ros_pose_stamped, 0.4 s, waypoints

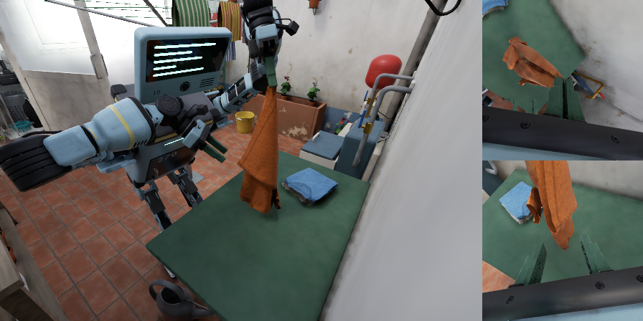R 452 -29 1051, 60 48 -63, 67 -74 7, 50. L 546 73 1271, 48 -17 -86, 58 -67 46, 3. Base. Camera 890 -416 1409, -57 62 -55, 72 69 3
right_pose: {position: {x: 0.4524, y: -0.0286, z: 1.0514}, orientation: {x: -0.839, y: -0.337, z: -0.409, w: 0.123}}
right_gripper: {position: 0.0501}
left_pose: {position: {x: 0.5458, y: 0.0735, z: 1.2713}, orientation: {x: 0.894, y: 0.364, z: 0.194, w: 0.176}}
left_gripper: {position: 0.0028}
base: {forward: 0.0000, left: 0.0000, turn_left: 0.000}

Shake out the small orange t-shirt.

right_pose: {position: {x: 0.4483, y: -0.0096, z: 1.0521}, orientation: {x: -0.855, y: -0.276, z: -0.419, w: 0.132}}
left_pose: {position: {x: 0.5458, y: 0.0734, z: 1.2713}, orientation: {x: 0.894, y: 0.364, z: 0.194, w: 0.176}}
left_gripper: {position: 0.0056}
base: {forward: -0.0001, left: 0.0000, turn_left: 0.000}
